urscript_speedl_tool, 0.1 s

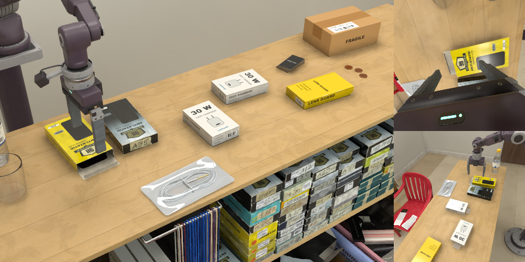R -262 782 1027, 0 100 1, -59 -1 81, 110. Camera 867, -1 60 80, 100 1 0

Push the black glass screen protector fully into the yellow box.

speedl(in_tool([-0.002, -0.011, -0.016, 0.11, 0.02, 0.00]), a=5)
rq_move(0)
